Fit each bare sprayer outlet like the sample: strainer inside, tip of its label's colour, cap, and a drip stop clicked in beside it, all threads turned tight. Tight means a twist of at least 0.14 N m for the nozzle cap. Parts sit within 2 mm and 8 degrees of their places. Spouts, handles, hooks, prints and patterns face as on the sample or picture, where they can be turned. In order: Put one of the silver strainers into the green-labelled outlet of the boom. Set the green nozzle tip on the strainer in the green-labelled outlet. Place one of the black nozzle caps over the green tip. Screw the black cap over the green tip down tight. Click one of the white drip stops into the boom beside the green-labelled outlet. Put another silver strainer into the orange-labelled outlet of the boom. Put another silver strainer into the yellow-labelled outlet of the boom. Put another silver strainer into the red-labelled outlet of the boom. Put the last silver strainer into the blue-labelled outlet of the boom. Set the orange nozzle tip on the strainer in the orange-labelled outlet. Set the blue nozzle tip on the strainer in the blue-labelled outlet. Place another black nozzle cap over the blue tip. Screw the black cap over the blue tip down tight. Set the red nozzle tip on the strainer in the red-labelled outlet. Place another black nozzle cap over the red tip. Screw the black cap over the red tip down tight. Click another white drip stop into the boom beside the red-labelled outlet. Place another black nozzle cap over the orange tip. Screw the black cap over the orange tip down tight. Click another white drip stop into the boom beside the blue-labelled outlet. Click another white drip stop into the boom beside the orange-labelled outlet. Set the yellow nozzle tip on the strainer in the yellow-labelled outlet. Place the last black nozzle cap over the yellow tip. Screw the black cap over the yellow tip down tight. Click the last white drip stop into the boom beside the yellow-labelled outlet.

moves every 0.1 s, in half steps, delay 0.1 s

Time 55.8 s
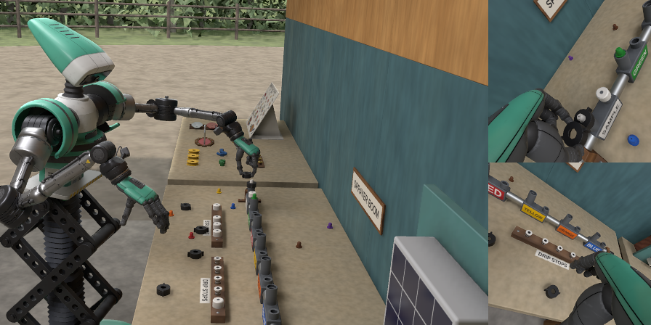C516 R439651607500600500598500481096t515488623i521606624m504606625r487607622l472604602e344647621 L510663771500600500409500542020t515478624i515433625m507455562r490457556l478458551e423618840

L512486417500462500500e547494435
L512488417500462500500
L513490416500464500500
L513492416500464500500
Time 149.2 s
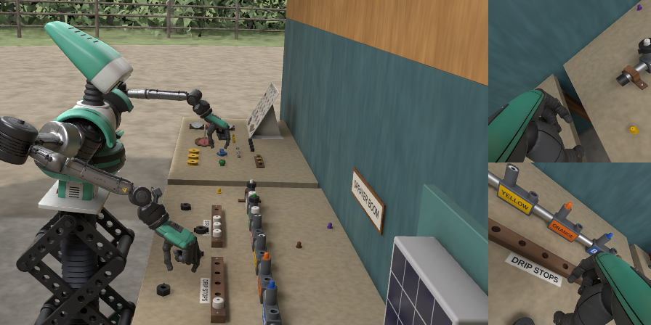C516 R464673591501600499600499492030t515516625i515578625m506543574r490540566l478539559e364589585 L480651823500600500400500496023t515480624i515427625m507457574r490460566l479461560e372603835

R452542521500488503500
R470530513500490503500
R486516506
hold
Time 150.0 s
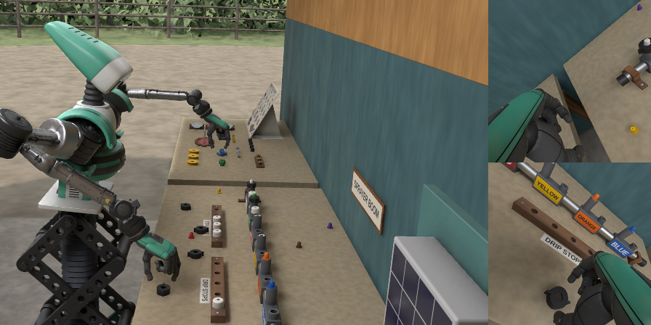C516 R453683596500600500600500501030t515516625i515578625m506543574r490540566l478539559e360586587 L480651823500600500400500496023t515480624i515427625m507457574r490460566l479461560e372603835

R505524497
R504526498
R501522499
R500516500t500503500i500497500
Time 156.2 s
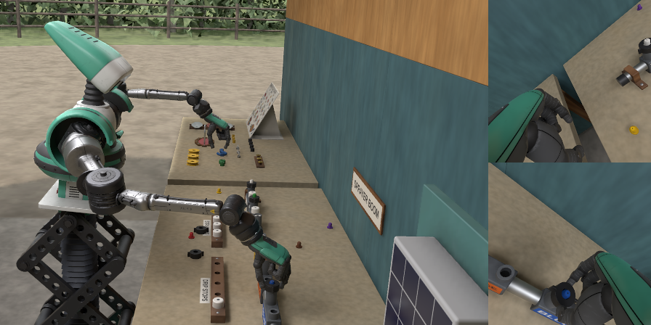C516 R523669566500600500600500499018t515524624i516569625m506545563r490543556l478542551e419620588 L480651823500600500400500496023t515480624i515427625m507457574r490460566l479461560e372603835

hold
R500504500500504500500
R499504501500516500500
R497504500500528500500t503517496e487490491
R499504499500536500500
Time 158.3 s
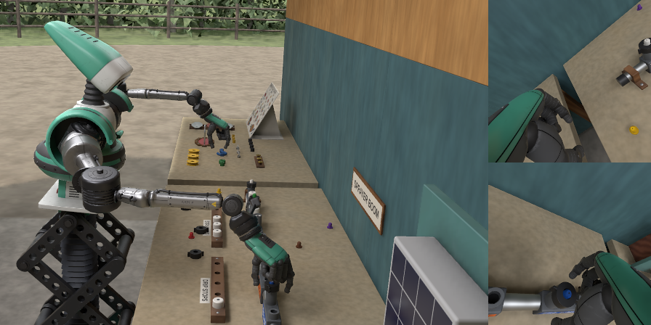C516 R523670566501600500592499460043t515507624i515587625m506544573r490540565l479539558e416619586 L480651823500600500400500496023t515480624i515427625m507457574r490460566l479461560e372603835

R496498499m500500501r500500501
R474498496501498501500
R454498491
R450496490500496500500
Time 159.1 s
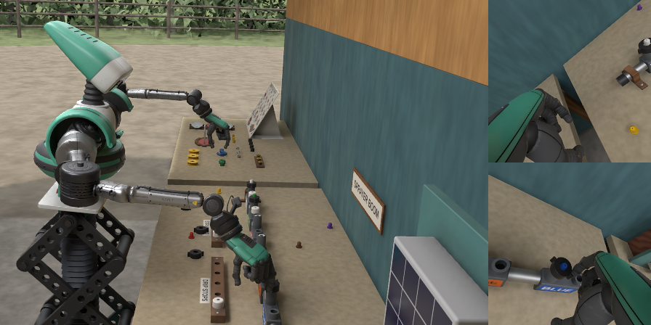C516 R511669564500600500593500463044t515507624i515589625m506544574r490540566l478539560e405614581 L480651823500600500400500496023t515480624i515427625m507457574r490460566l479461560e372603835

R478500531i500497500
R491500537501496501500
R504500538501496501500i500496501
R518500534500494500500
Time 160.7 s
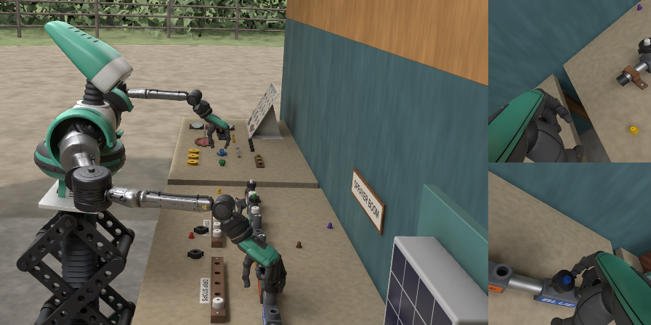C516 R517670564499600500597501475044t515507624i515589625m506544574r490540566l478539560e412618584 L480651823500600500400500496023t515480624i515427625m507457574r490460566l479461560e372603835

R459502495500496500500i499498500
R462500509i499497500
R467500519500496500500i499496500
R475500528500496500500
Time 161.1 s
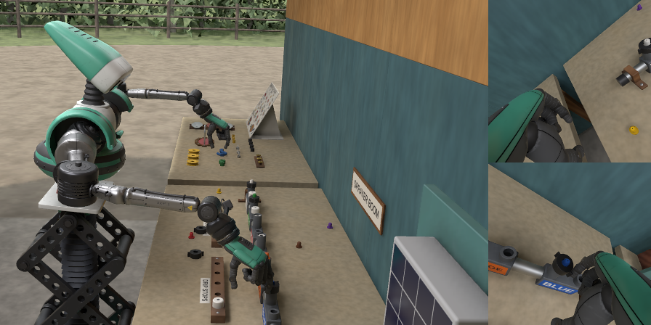C516 R510670563500600500598500478045t515507624i514590625m506544574r490540566l478539560e404614581 L480651823500600500400500496023t515480624i515427625m507457574r490460566l479461560e372603835

R485500535501494501500i501495501
R497500537
R509500538500496500500i502496501
R523500531500496500500
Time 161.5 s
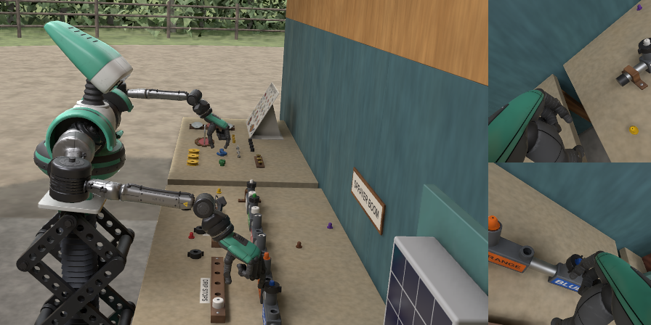C516 R507670570500600500598500481043t515507624i514586626m506544574r490540566l478539560e400611580 L480651823500600500400500496023t515480624i515427625m507457574r490460566l479461560e372603835

R533500524500494500500
R536500511500494500500i501501500
R538500499500494500500i501502499e538518512
R536500487500496500500i501503499e538514512
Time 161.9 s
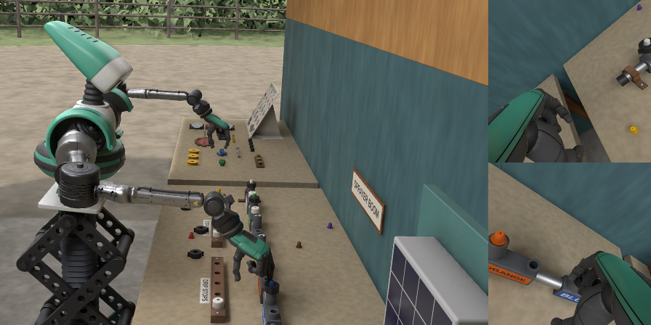C516 R514670574500600500599500484041t515507624i515583626m506544574r490540566l478539560e405615581 L480651823500600500400500496023t515480624i515427625m507457574r490460566l479461560e372603835

R533500475500496500500i500505499
R522500466500496500500
R510498458499496499500i499505500
R495500458499496499500i499503500
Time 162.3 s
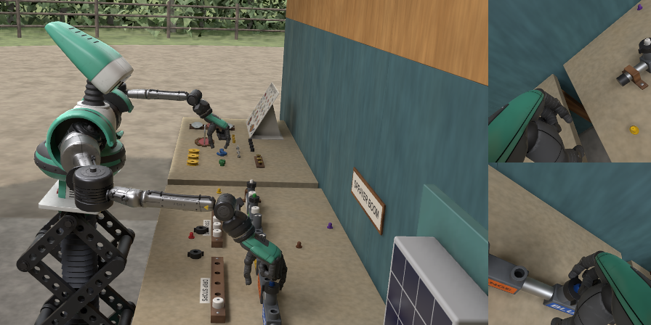C516 R520670569500600501599500488043t515507624i516586625m506544574r490540566l478539560e412618584 L480651823500600500400500496023t515480624i515427625m507457574r490460566l479461560e372603835

R486500461
R490500475500498500500i498500500
hold
R500500500
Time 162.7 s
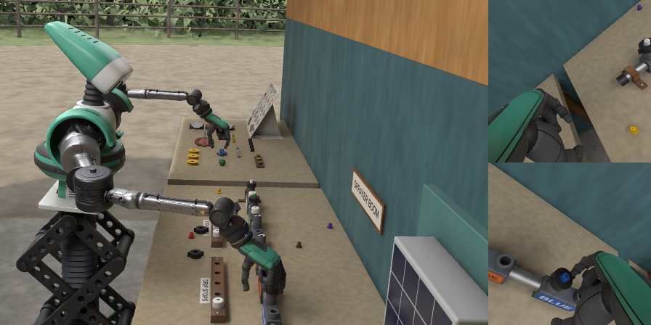C516 R518670563500600500600500490045t515507624i515590625m506544574r490540566l478539560e413618584 L480650823500600500400500496023t515480624i515427625m507457574r490460566l479461560e372603835

Ri499498501
R500500500t500502500i500499500
R510500506t500508500
R522502511t500501500i501500500
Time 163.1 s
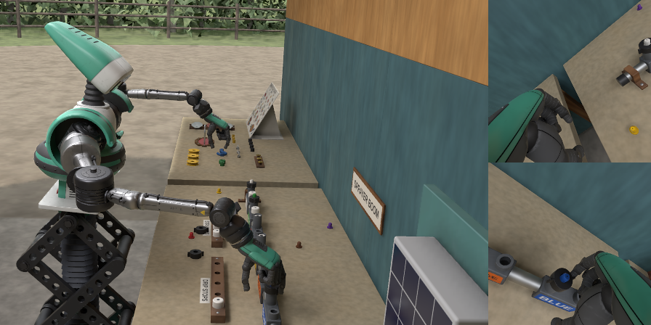C516 R518670563500600500600500490044t515508624i514589625m506544574r490540566l478539560e413618584 L480651823500600500400500496023t515480624i515427625m507457574r490460566l479461560e372603835

R525502517t500507500i501493501m500500499r500500499l501500499
R519500514t500514499i501483500m500500497r500500497l501500497
R513498512t500503500i500495500m500500501r500500501l501500500
R507498504t500502500i500497499m500500501r500500501l500500501
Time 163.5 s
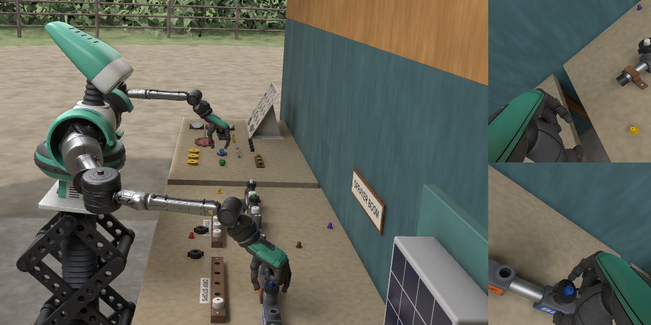C516 R523671566500600500600500490027t515518624i515578626m506544572r490540564l479539558e417620586 L480651823500600500400500496023t515480624i515427625m507457574r490460566l479461560e372603835

R503500503i500498499
Rt500509499i501486498m500500499r500500499l500501499
Rt500501500i500499500m500500501r499500500l500501500
Rt500502500i500499501m500500501r499500500
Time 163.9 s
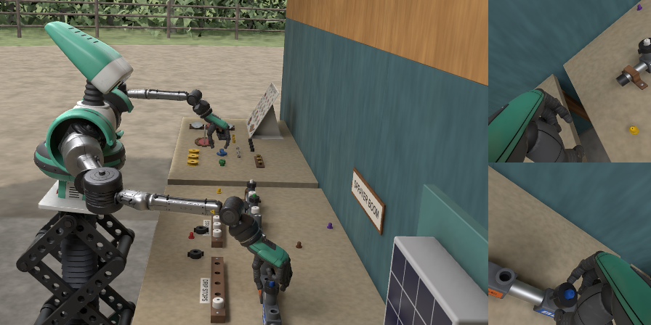C516 R523671566500600500599500490022t515521624i516572624m506544574r490540565l479539559e418620587 L480651823500600500400500496023t515480624i515427625m507457574r490460566l479461560e372603835

Rt500508499i500494500m500500499r500500499l500500499
Rt501518496i501482496m500500497r500500497l500500497
Rt500500501i500499500m500500499r501500501l500499501
Rt500504499i500495499r500500501l500500501
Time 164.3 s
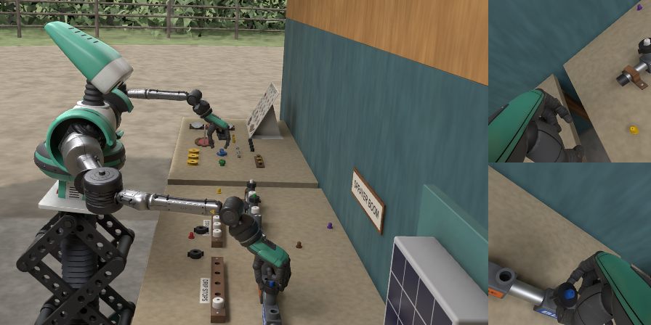C516 R523671566500600500600500490018t515524624i515570625m506544572r490540564l478540557e418620587 L480651823500600500400500496023t515480624i515427625m507457574r490460566l479461560e372603835

Rt501513497i502487497m500500499r500501499l501500500
Rt502522494i503478494m500500497r500500497l501501497
Rr500500497
Rt502521494i503478494m500500497r500500497l501500498
R500498500m500500497r500500497l500500498
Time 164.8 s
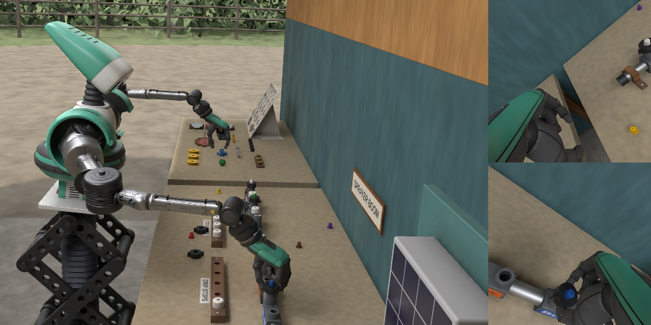C516 R523671566500600500599500490017t515524624i516570625m506544570r490540562l479540556e418620587 L480651823500600500400500496023t515480624i515427625m507457574r490460566l479461560e372603835

Rt502522494m500500497l500500498
Rm500500497r500500497l500500498
hold
R500498500500502500500m500500497r500501497l500501498
R500500500500516500500
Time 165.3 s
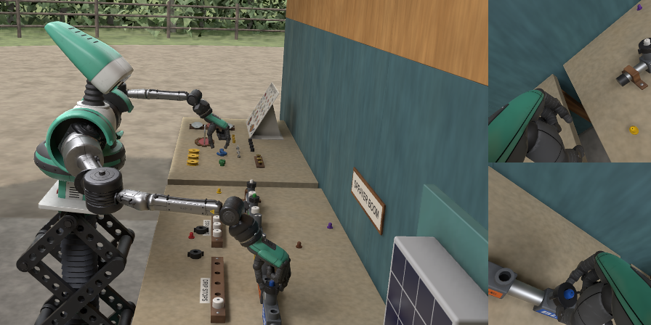C516 R523671566500600500599500490017t515524624i516570625m506544566r490540559l479540554e418620587 L480651823500600500400500496023t515480624i515427625m507457574r490460566l479461560e372603835

R500500500500530500500
R500500500500538500500m500501498r499501499l500501499
R500500500500538500500
R499500499500538500500
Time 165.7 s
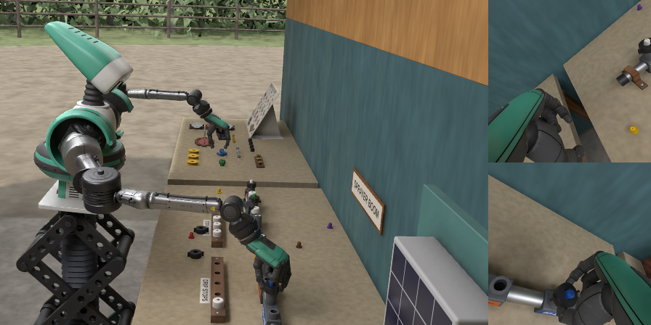C516 R523671566500600500596500472017t513524624i517570625m506544564r490541557l478541552e417619586 L480651823500600500400500496023t515480624i515427625m507457574r490460566l479461560e372603835

R499500499499540501500t506522494r500501499l500500499
R499500499499540501500
R499500499500540500500
R501500499500540500500t508522494r500501500
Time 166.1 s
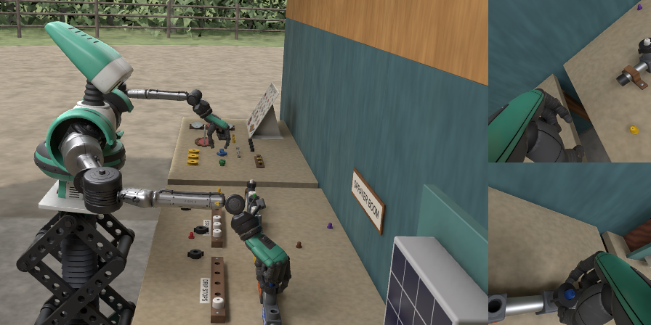C516 R523671566500600500585500447018t512525624i518570625m506545563r490542556l478542551e418620587 L480651823500600500400500496023t515480624i515427625m507457574r490460566l479461560e372603835

R501500499500538500500
R499500499500528500500
R499500499499520501500t511523494i500480494
R499500499499516501500
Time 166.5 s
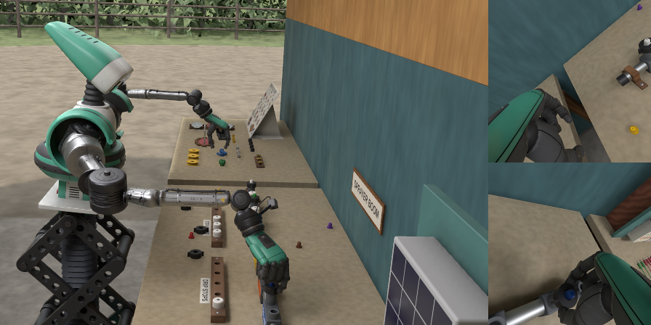C516 R523671566501600500569500428018t511524624i518569625m506545563r490543556l478542551e420621588 L480651823500600500400500496023t515480624i515427625m507457574r490460566l479461560e372603835

R499500499500514500500
R499500499501514501500
R503500503501514501500
R503500503500514500500e510494506
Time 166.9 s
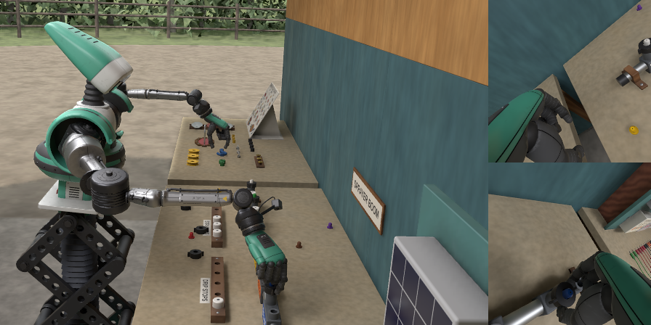C516 R523671566500600500562500421017t514524624i516569625m506545563r490543556l478542551e422621589 L480650823500600500400500496023t515480624i515427625m507457574r490460566l479461560e372603835

R503498503500514500500
R503498503500514500500t511523493
R503500503500512500500
R503500503500512500500
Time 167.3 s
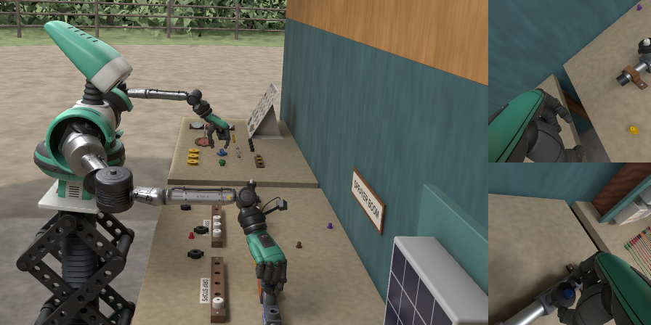C516 R523671566500600500554500416017t512524624i516569625m506545563r490543556l478542551e424620590 L480651823500600500400500496023t515480624i515427625m507457574r490460566l479461560e372603835

R503498503501514499500
R500500500500496500500t513523493i501481494
hold
hold
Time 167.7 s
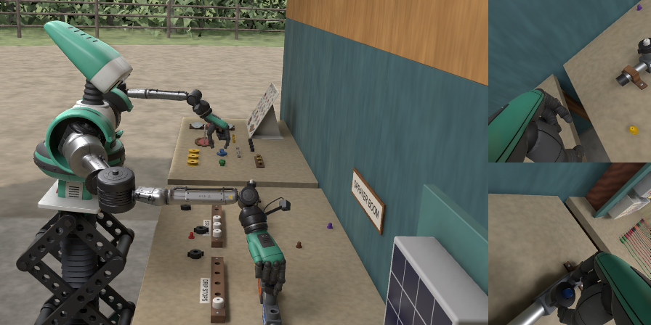C516 R522671566500600500550500414017t512524624i516568625m506545563r490543556l478542551e424621591 L480651823500600500400500496023t515480624i515427625m507457574r490460566l479461560e372603835

hold
hold
R503498503t506512498i501491498 L499494489500502500500t500496501i500505500
Rt499500500i500500501 L497488473500504500500
R503496503t500499500i500501500 L493488448500506500500i500505500
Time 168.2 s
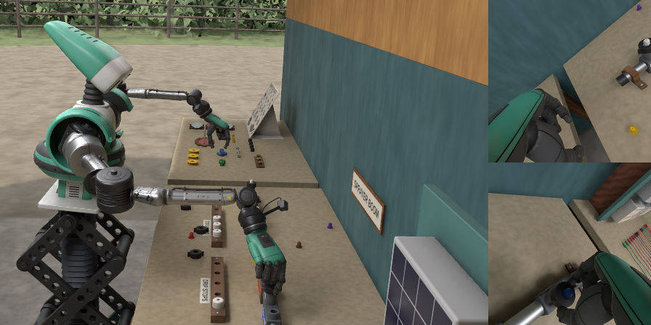C516 R523671566499600499553500415018t513524624i515569625m506545563r490543556l478542551e424620590 L480650823500600500400500496022t515479624i515428625m507457574r490460566l479461560e372603835

Rt501498500i500501500 L490490424500508500500i500501500
R501496501t502498500i500501499 L486494404500508500500t501489497i501511497m500500499r500500499l500500499
Rt501498500i500502500 L487498395500508500500t500497500i500502500m499500500r499500500l499500500
R500492500t501494500i500507500m500499504r500498503l501499503 L485504390499510501500t501490498i501509498m500500499r500500499l500500499
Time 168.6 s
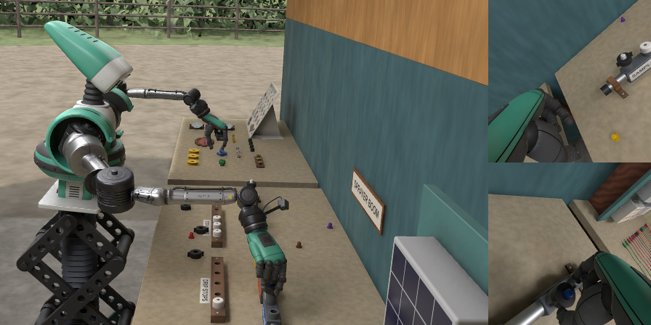C516 R523670566500600500552500415022t513521624i514571625m506545563r490543556l478542551e424620591 L478648808501600500400501501014t515474624i515433625m507457574r490460566l479461560e373603835

R500486500t501495500m500498507r500497504 L486506389499512501500t502482494i503517494m500500497r500500497l500500498
R500478500t502496500i501504500m500498508r500498506l501498506 L485508390500512500500t500502501i500497501m500500501r500500501l501500500
R499470499m500500506 L485510390500510500500t499508502
R496462502500494500500t501500500m500501505r500500503 L485512390500510500500i498487504r500500502
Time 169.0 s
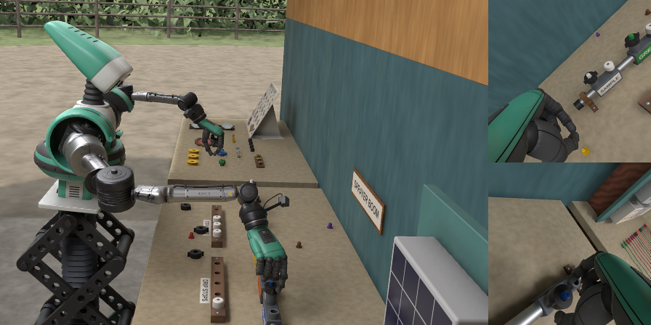C516 R523668566500600500552500415029t514516624i515577625m506543569r490540560l479540554e424620591 L475649785500600500400500509000t516460621i517447622m507457572r490460564l479461558e380605835

R492456506500490500500r500500502l500500503 L485514390499512501500
R484454518500484500500r500500502l500500502 L485516390499512501500e583530485
R473458527500478500500m500500501r500500502 L485520390499512499500e585534477
R464466535500472500500r500500502l500500501 L485520393499512499500e587538468
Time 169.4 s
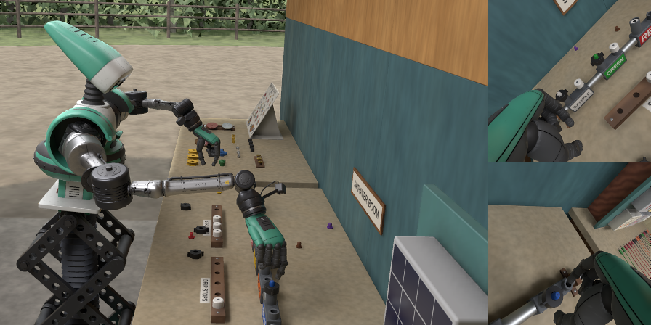C516 R521659568500600499558500418029t515516624i515577625m506544574r490540564l478539558e421617588 L472652762499600500401499517012t515472624i515434626m506457575r490460566l479461559e396612834

R460470539500470500500 L484522392500512500500e593540459
R457480542501468501500 L482528393500512500500e593540449
R459482544501466501500 L485530393500512500500e590538441
R457486545501464501500l501500500 L487532395500512500500
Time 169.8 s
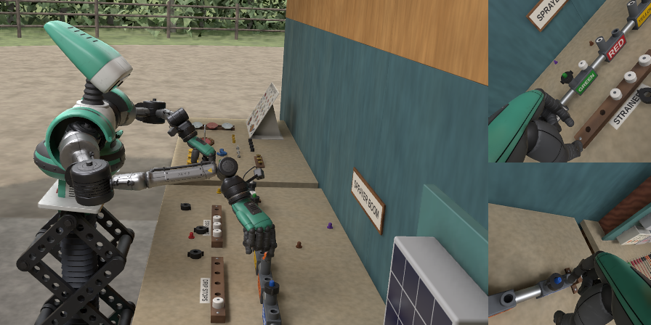C516 R514653576500600499574499432029t515516624i515577625m506543574r490540566l478539559e411613583 L469657739500600500403500525012t515473625i515434626m506457575r490460566l479461559e415620825

R456490547503462500500 L485534396500510500500
R456494547503462500500 L486540399500510500500
R456494547501462501500 L486544399499510499500
R457496545501464501500 L486550402499510499500e548534419
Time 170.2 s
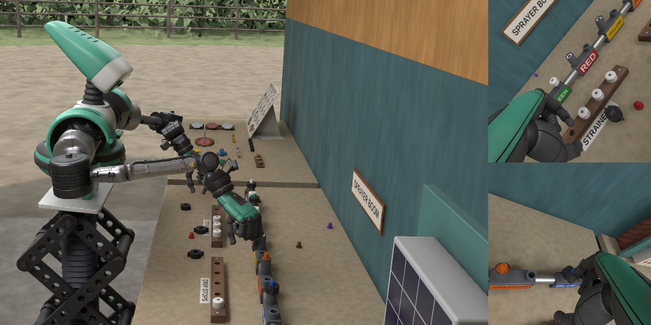C516 R505650585501600499589499454029t515516624i515577625m506543574r490540566l479539559e399608580 L466665717500600501405500533012t515473625i515434626m506457575r490460566l479461559e432628810

R460500542503464500500 L486552407500510500500
R465502536503464500500 L490552418500508500500
R469502532501466501500 L490548433499508499500
R475502526500470500500 L492538452497508500500
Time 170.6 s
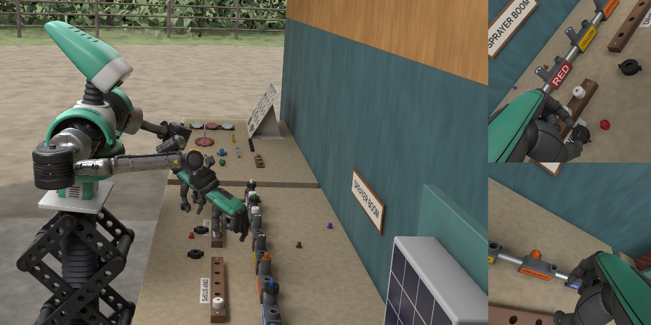C516 R496650594500600500598500479029t515516624i515577625m506543574r490540566l479539559e390603579 L464676698500600501408499539012t515473625i515434626m506457575r490460566l479461559e441636793

R481502521501472499500 L495528469
R487502515503476500500 L498516485500502500500
R491502510501480501500
hold
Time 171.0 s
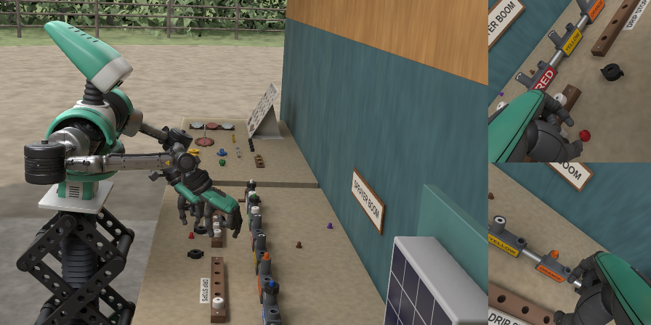C516 R492651598501600500600499499029t515516624i515577625m506543574r490540566l479539559e385601579 L463682690500600500409500542012t515473625i515434626m506457575r490460566l479461559e442639786

R499500501500496500500
hold
hold
L503510500
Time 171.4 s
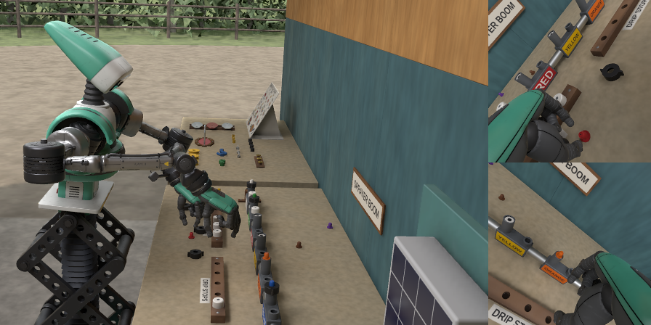C516 R492651599500600500600500505029t515516624i515577625m506543574r490540566l479539559e385601579 L463682690500600500409500542012t515473625i515434626m506457575r490460566l479461559e442639787

L506522500
L506530500
L504530501
L501526501e496504504
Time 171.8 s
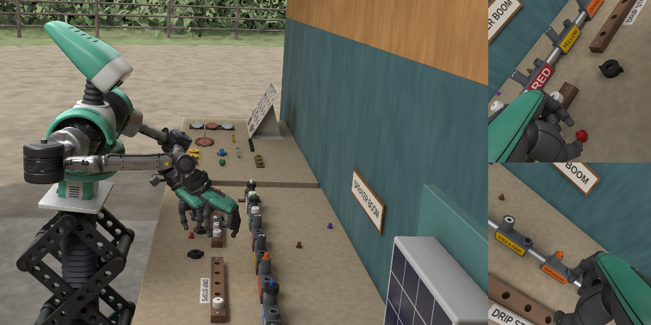C516 R492651599500600500600500505029t515516624i515577625m506543574r490540566l479539559e385601579 L464687690500600500409500542012t515473625i515434626m506457575r490460566l479461559e441641787

L500520500t500496500i500503500
L500510500499500499500t500494500i500505500
Lt500494500i500505500
L499502501t500495500i500506500
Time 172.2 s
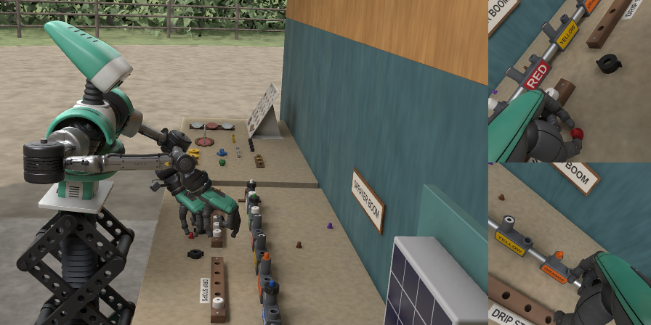C516 R492651599500600500600500505029t515516624i515577625m506543574r490540566l479539559e385601579 L464690690500600500409500542007t515469625i515437626m506457575r490460566l479461559e440642787

Lt500495500i501506500
L500502500t500495500i501506500
L500502500t500497499i500503499m500500499
Lt501493497i501507497m500500497r500500498l500500498
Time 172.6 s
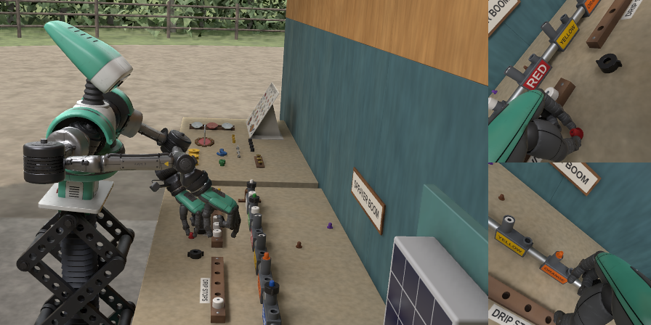C516 R492651599500600500600500505029t515516624i515577625m506543574r490540566l479539559e385601579 L464690690500600500409500542002t515466625i516441627m506457575r490460566l479461559e440642787

Li501508497r500500497
Lt501491497i501509497m500500497l501500497
Lm500500497r500500497
L499498499t501491498m500500497r500500497l501500498
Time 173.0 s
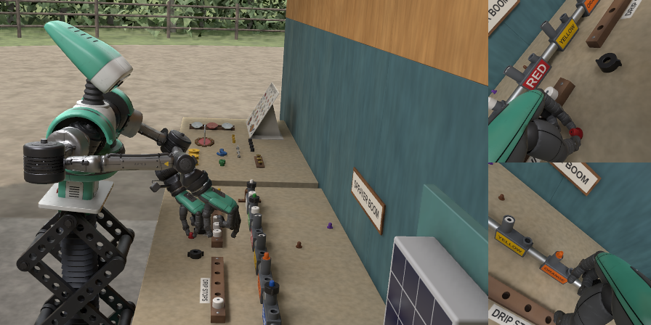C516 R492651599500600500600500505029t515516624i515577625m506543574r490540566l479539559e385601579 L464691690500600500409500542001t515465624i516442626m506457571r490460563l479461557e440642787

L500486500m500500497l500500498
L503470500m500500497r500500497l500500498
L513448501
L525430499500498500500m500500497r500499498l500499498
